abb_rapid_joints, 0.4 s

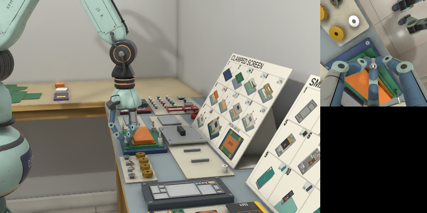R joints 11 18 126 3 28 -132, 360 -72 48, 0 0 -100, -47 88 0, 9, tips 0 -13 146, 11 6 146, -11 6 146. Torso joints 274. Base. Camera 250 -1191 410, 18 95 -24, 98 -19 -1
MoveAbsJ [10.7,18.3,126.3,3.1,27.5,-131.7], vmax, fine, tool0;
g_MoveTo 9.3;
Set_thumb [0.0,-12.9,146.3];
Set_index [10.8,5.7,146.5];
Set_middle [-11.4,5.9,146.0];
Set_torso [273.5];
Set_base [0.0,0.0,0.0];

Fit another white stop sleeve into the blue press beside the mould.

MoveAbsJ [10.8,19.7,126.7,3.3,25.7,-131.9], vmax, fine, tool0;
g_MoveTo 12.3;
Set_thumb [0.0,-15.2,146.5];
Set_index [12.7,6.9,146.5];
Set_middle [-13.5,7.4,146.4];
Set_base [0.0,-0.1,0.0];
